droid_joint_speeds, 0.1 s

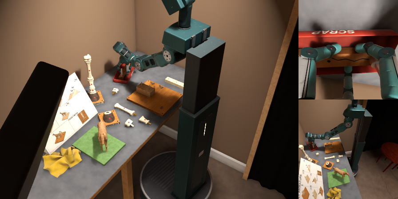R joints 6 46 49 -36 -90 -97, 617 -109 834, 2 7 -100, 0 100 7, 40, tips 0 -25 151, 22 13 150, -30 17 153. Torso joints 655. Base. Camera -883 1183 2252, 53 -54 -65, -72 -70 0

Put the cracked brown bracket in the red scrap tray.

[0.01, 0.01, -0.16, 0.00, 0.13, 0.08, 0.83, 0.000, 0.000, 0.000, 0.000, 0.000, 0.000, 0.000, 0.000, 0.000, 0.000, 0.000, 0.000, 0.00]
